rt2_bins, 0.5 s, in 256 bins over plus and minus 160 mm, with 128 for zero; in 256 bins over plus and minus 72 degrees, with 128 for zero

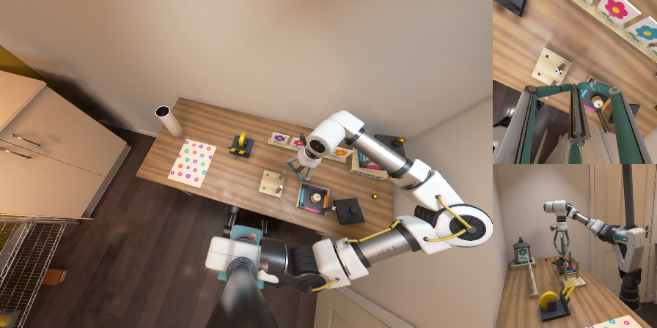R 423 -176 1041, 0 -2 -100, -10 -100 2, 13, tips 0 -11 198, 12 6 199, -12 7 199. Base. Camera 147 4 1746, 35 7 -93, 19 -98 0

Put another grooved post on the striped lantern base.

0 117 44 88 127 128 128 255 128 128 128 128 128 128 129 129 128 128 128 128
